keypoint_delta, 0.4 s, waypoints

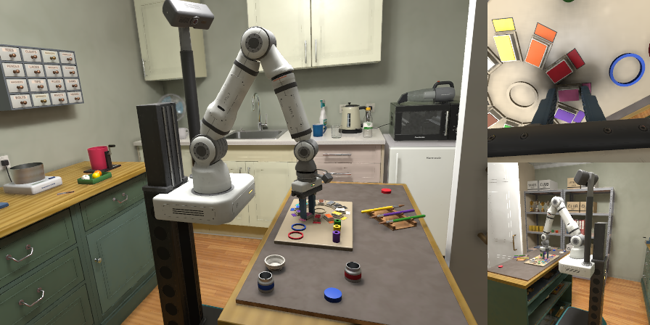R 191 443 1007, 0 100 1, -75 1 -66, 35. Base. Camera 486, -2 24 97, 100 7 0

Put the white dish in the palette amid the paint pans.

R500493500508501507493501494
